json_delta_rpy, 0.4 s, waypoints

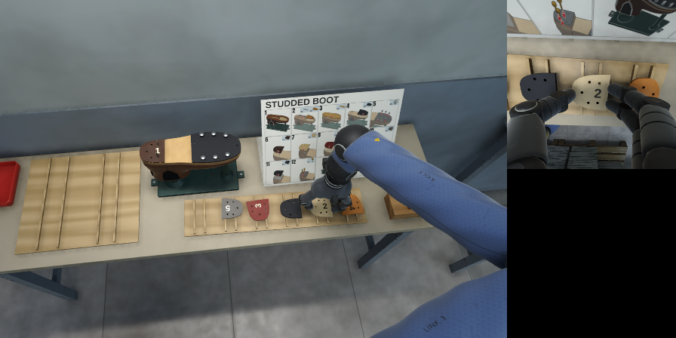R 602 -604 817, 0 0 -100, -3 -100 0, 54, tips 0 -39 176, 15 37 178, -15 37 178. Base. Camera 197 -319 1898, 45 -7 -89, -12 -99 2

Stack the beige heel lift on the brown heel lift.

{"arm": {"position": {"x": 0.0, "y": -0.1, "z": -0.4}, "grip": 0.29, "thumb": {"thumb_x": 0.0, "thumb_y": 5.3, "thumb_z": 0.0}, "index": {"index_x": 0.0, "index_y": -6.1, "index_z": 0.0}, "middle": {"middle_x": 0.0, "middle_y": -6.0, "middle_z": 0.0}}}
